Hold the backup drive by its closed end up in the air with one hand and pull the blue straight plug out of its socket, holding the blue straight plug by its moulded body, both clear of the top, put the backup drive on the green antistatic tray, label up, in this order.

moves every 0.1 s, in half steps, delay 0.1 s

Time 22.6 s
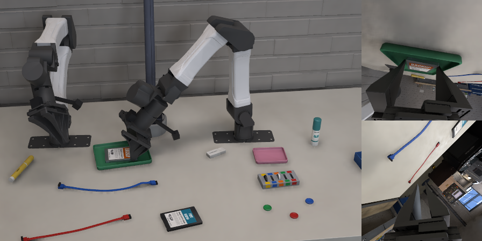C532 R419740599527568432585450485017 L460771638436576491519504402075

L518446504502502499500
L537438509
L555428511
L571418515502504492500
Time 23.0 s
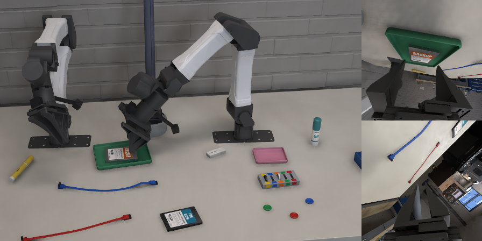C532 R419740599527568432585450485017 L462760637433573490519504402075

L578418518
L574434519
L565456519
L549480518
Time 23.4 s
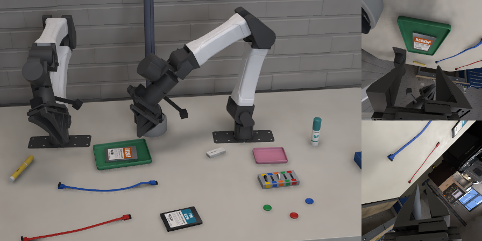C532 R419740599527568432585450485017 L470747638432573489519503402075

hold
hold
hold
hold
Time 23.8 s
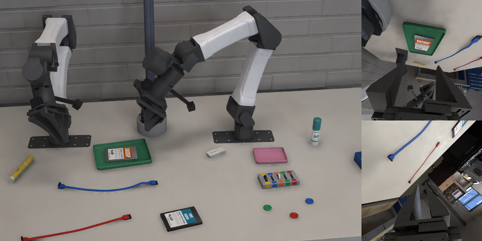C532 R419740599527568432585450485017 L473746639435576491519504402075

hold
hold
hold
hold
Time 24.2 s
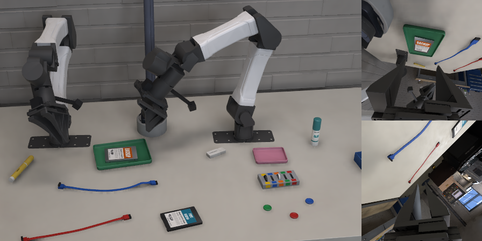C532 R419740599527568432585450485017 L474746639436576491519504402075

hold
hold
hold
hold
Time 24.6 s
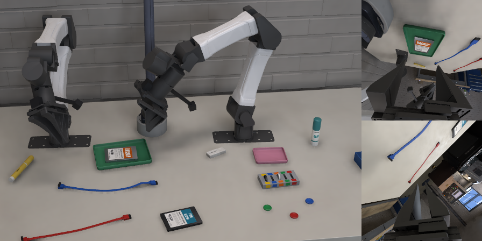C532 R419740599527568432585450485017 L474746639436576491519504402075

done
